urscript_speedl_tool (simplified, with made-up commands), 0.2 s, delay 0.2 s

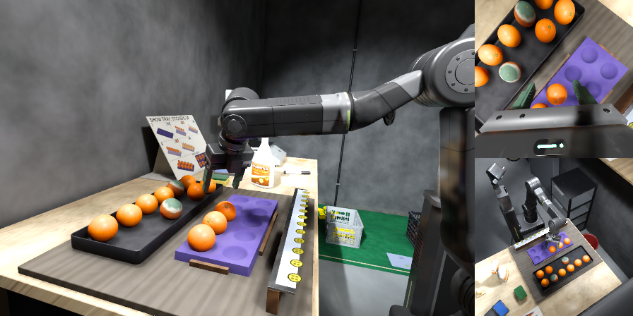R -33 204 650, -19 91 37, 88 0 47, 76. Base. Camera 319, 1 19 98, 100 -5 0

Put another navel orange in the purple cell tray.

speedl(in_tool([0.181, -0.022, 0.102, 0.03, 0.13, 0.01]), a=5)
rq_move(80)
set_base([0.000, 0.000, 0.00])
